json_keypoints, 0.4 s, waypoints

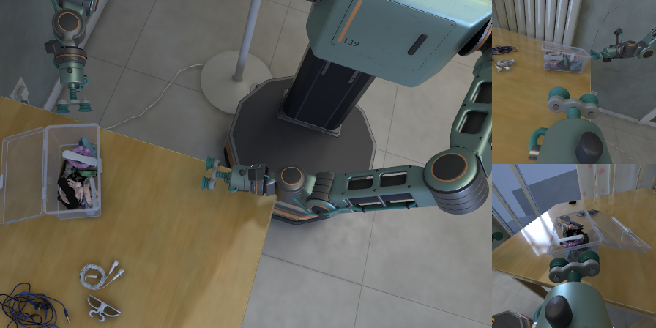R 416 -600 85, 88 37 -30, 40 -92 1, 40. L 462 -278 87, 11 -97 -22, -99 -11 0, 40. Camera 828 -226 1075, -39 3 -92, -27 95 14
{"right": {"points": [310.5, -644.8, 120.6, 403.9, -572.3, 84.2, 427.6, -627.4, 84.8]}, "left": {"points": [449.1, -161.3, 113.4, 432.1, -281.0, 86.9, 491.7, -274.5, 87.1]}}

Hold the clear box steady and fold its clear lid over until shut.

{"right": {"points": [337.8, -640.5, 58.8, 444.1, -584.9, 48.4, 451.9, -603.3, 48.6]}, "left": {"points": [449.1, -160.8, 113.4, 432.0, -280.5, 87.1, 491.7, -274.0, 87.3]}}
